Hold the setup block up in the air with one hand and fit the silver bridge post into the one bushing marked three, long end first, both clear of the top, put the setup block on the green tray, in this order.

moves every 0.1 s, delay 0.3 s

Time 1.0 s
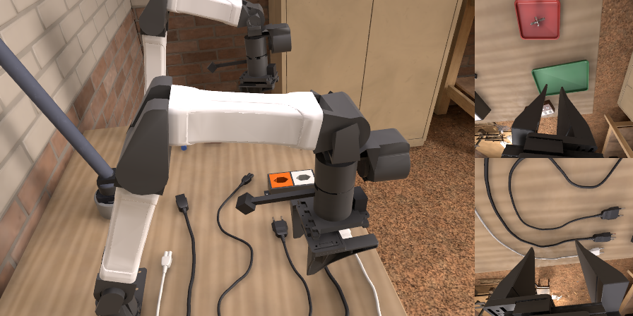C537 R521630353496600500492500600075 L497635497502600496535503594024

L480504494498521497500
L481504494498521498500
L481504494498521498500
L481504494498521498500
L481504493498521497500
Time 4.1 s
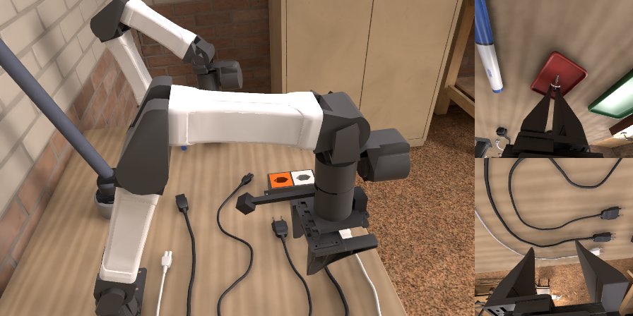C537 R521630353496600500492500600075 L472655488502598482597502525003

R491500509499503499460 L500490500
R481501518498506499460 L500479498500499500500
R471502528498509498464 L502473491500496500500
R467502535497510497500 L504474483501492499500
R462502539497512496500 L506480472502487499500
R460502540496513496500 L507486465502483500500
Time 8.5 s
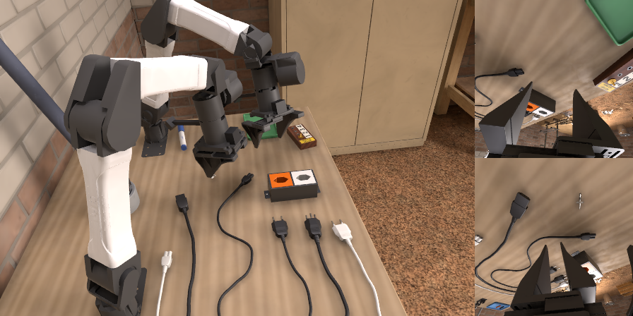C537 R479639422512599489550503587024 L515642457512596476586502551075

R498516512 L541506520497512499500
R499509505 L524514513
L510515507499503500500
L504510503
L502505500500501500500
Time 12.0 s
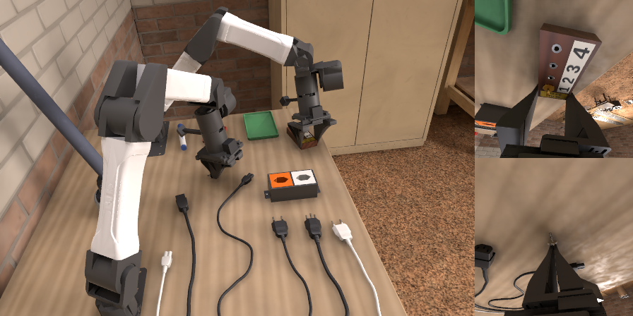C537 R478656436515598488562501579003 L540656470509594468596501529050

R501490500
R501480500499499498500
R502472501499497495500
R503470501499495491500 L497501499
R503472502499492487500 L497493499
R502476503498490485500 L496483498
R503480503497490483500 L492472494500499501500
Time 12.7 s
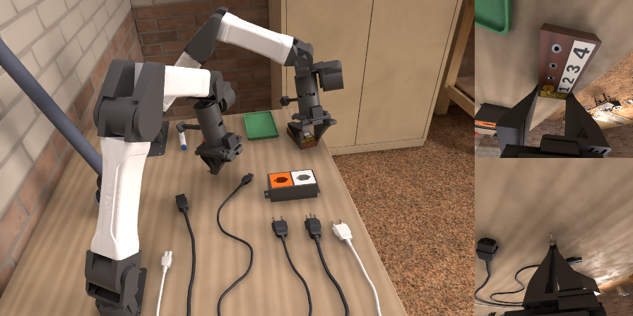C537 R479651436517598486561500579003 L540656470509594468596501529050

R503482503497490483500 L488465488501497499500
R503481503497490482500 L479463481502495498500
R503481503498490482500 L472466475502494497500
R503481502497489483500 L465473471502493498500
R503482501497489483500 L462477468503492498500
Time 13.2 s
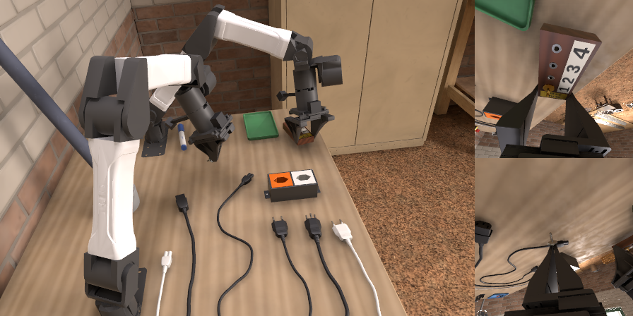C537 R480641438542590488548490587003 L537650468506595469595504530050

R503483502497490483500 L461479468504491499500
R503483502497490482500 L460478468504491499500
R502482503497490482500 L460478469504491499500
R502481502497490482500 L462479471503492498500
R502481502497490482500 L467482475503493498500
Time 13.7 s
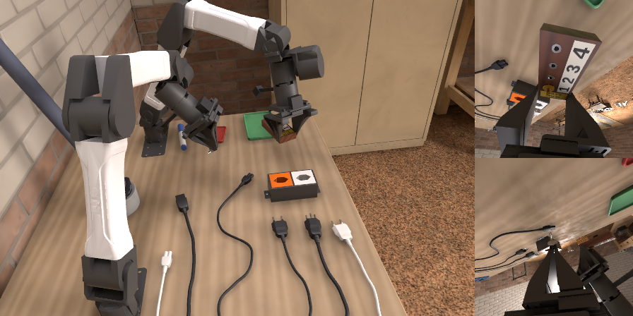C537 R481633439566575495528482594003 L522638454512596474591500541050

R502481502497489482500 L474485481502495499500
R502481502497489483500 L484491489
R502481502497490483500 L493494495
R502481503497490482500
R502480503497490482500
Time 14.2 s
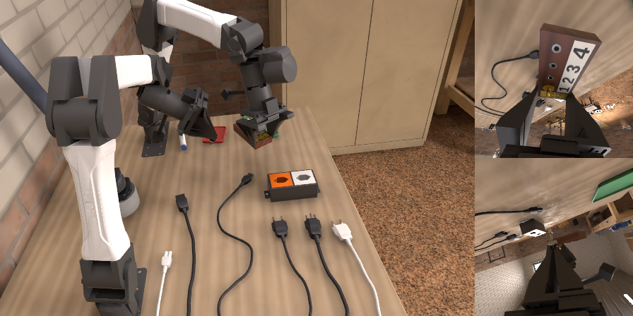C537 R482627441583555504508481598003 L508631441516597480586496551050

R503481502497491483500
R506481502498492484500
R512485503498493486500
R518488503498495490500
R521492503499497494500
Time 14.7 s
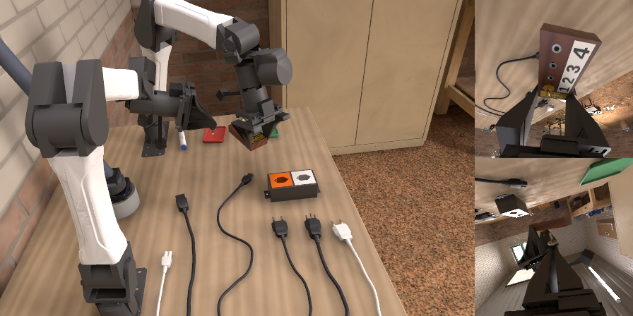C537 R483618443594529519484486598003 L505631439515597481586497552050

R521493502
R514495502
hold
hold
hold
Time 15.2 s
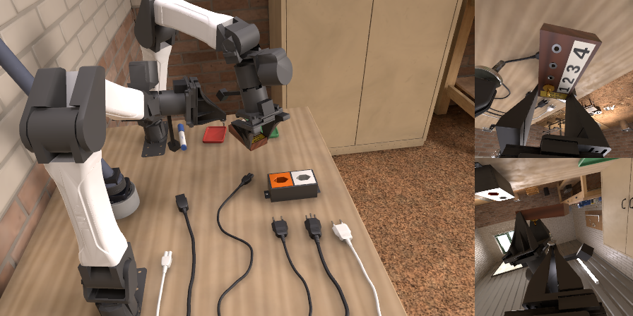C537 R491614445595516526475490596003 L505631439515597481586497552050

R507504502502500501500
R514508504504500502500
R517511504504500503500
R515511504503500503500
R512511503502499502500
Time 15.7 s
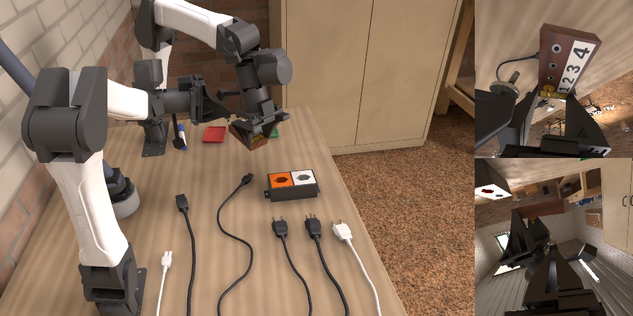C537 R493614446595516526475489596003 L505631439515597481586497552050

R510510504502499502500
R507507503
hold
hold
hold
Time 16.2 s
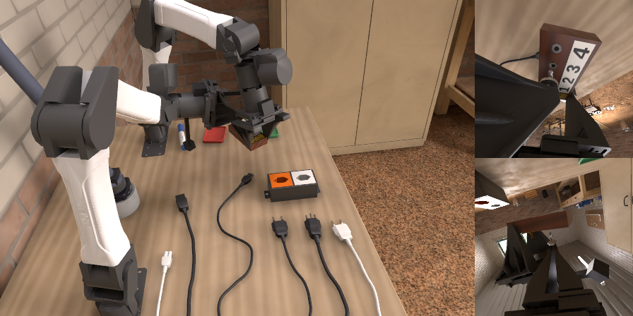C537 R499618447594519528475484596003 L505631439515597481586497552050

R500502502501500501500
R499505502
R500508500499500502500
R500510498497499502500
R498510499
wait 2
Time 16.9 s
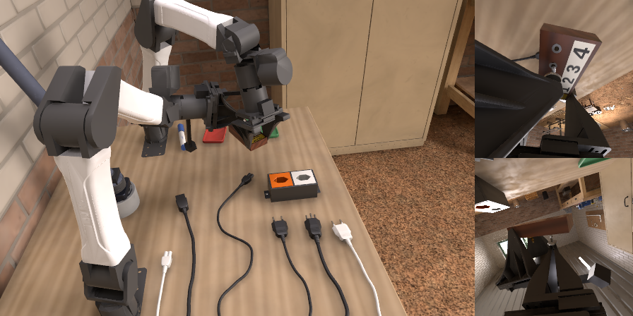C537 R500620448594520527476483596003 L505631439515597481586497552050

R496512500496498502500
R494514501
R495514501496497503500
R494513502
hold
hold
L501494500500499498500
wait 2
R494514502
R493514502
R492514503
R492514504496496503500
R494513504
hold
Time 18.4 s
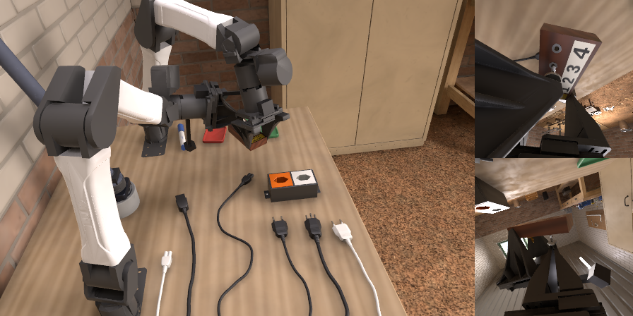C537 R498620448594520528475483595003 L505631439515597482585497552050

hold
hold
R498511499496499501500 L504492498
R500514497494499500500 L504489498499500496500
R499515497495499500500
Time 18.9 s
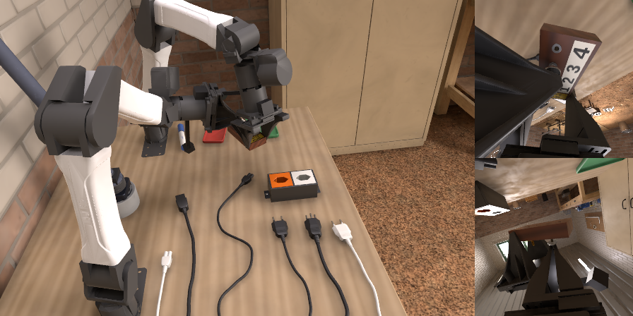C537 R498621449593521529474484595003 L504631439514597482585497552050

R497513499497499501500 L503493499499500497500
R498515499
R498516500495498501500
R497521498493498502500 L503492499
R496526496492498504500 L502490498
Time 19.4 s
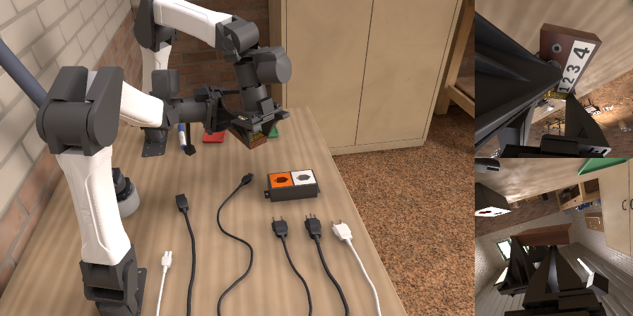C537 R498623449594521529474485595003 L505630439515597481585497552050

R495527495
L502489498498500497500
hold
hold
R497517497494498502500 L502494497498500498500
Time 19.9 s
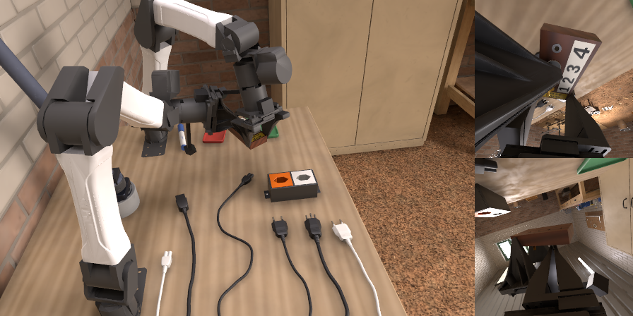C537 R498623449594520529474484595003 L505630439515597482585496552050

R498508499497499501511 L502497497499500499500
R497507500498499501500 L501497496
R498507500
hold
R496505500 L502498500
R489501498 L503501511498503499500
R481497495 L504504524498508500500
R470493492501500500500 L506507542497511500500
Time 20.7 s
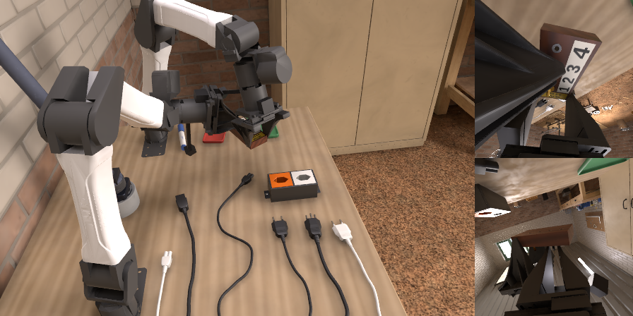C537 R498623449594520528475484595014 L505630439515597482585496552050

R465490490 L508508554496514500500
R474492492 L507509560496515500500
R488496496 L505509560496516500500
L504510559496516500500
L504511560496516500500
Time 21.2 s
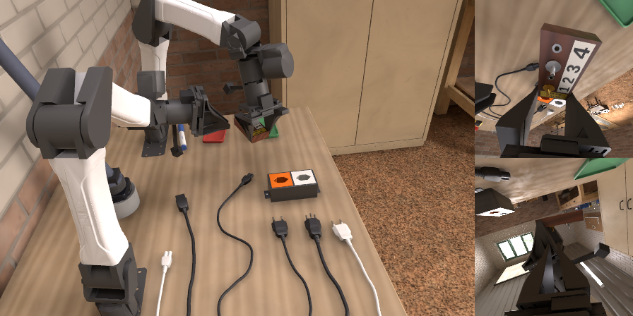C537 R488621446593520529474484595014 L507633453512597477591498541049

L505513559497515500500
L504515554497514500500
L502518538498510500500
L500520521498506501500
L499514509
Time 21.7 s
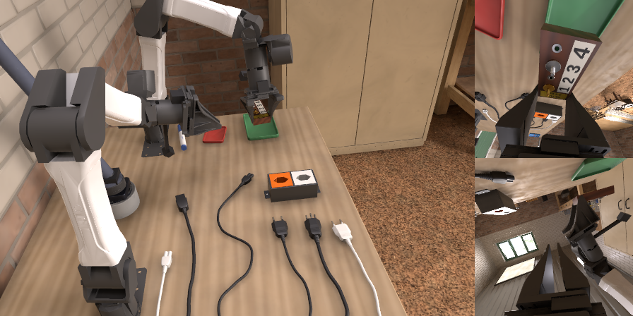C537 R485621446593521529474484595014 L508639481505595470599501517049

hold
L500501500
hold
L500502500
L500511499500501499500
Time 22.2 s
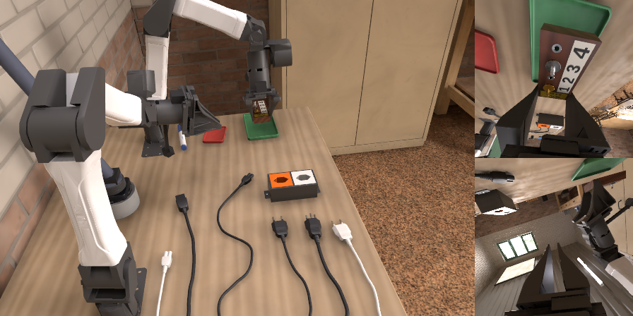C537 R485621446593521529474484595014 L508646492501595468600501507050

L499520498
L498522498500501500500
L499518498
L500514499
L500513499
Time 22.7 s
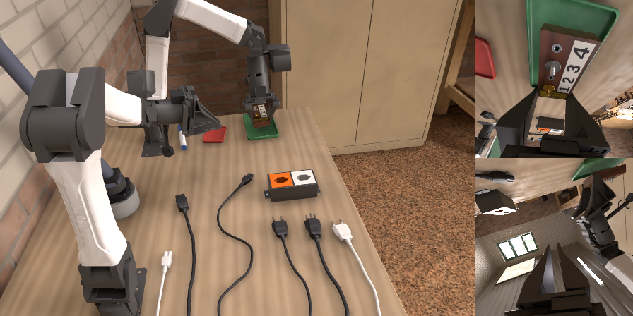C537 R485621446593521529474484595014 L508651491501595468600501507050

hold
L500505499
hold
hold
L500505499500501500510
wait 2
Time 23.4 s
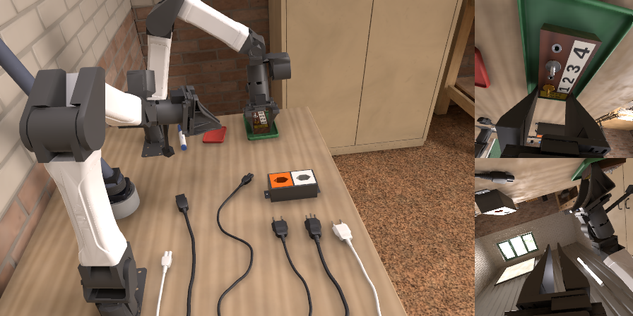C537 R485621446593521529474484595014 L508656491501595468600501507050

hold
L500497499
L499483500500500501500
L500469500500500500516
L502460499
L502457499
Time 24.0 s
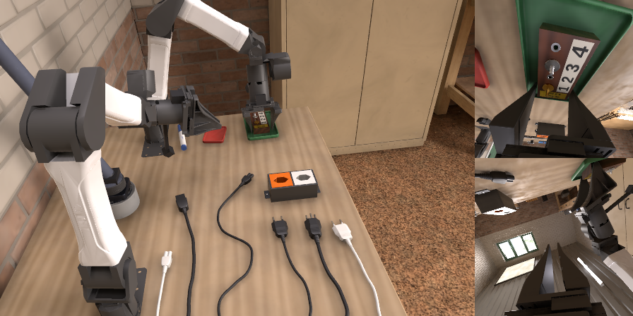C537 R485621446593521529474484595014 L508655491501595468600501506060

L501459498
L500467498
L500480499
hold
hold
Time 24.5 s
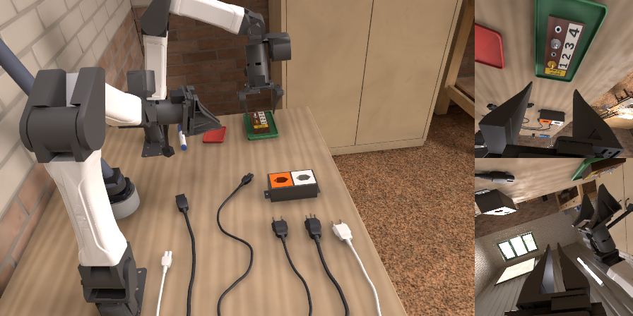C537 R485621446593521529474484595014 L508640491501595468600501506075

hold
hold
hold
hold
hold
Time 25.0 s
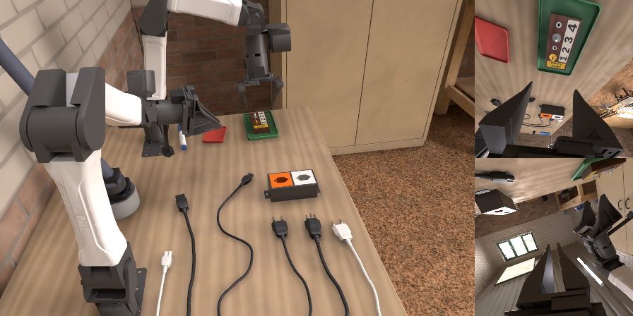C537 R485621446593521529474484595014 L508635491501595468600502506075

hold
hold
hold
hold
hold
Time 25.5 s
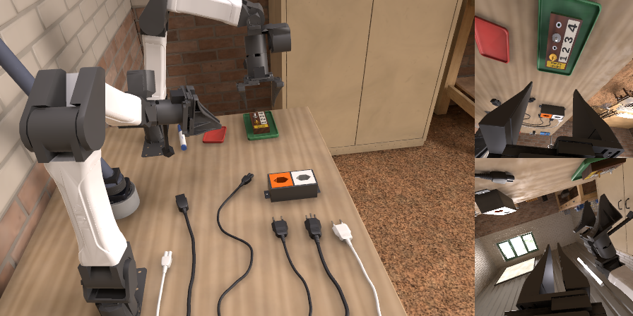C537 R485621446593521529474484595014 L508635491501595468600502506075

done
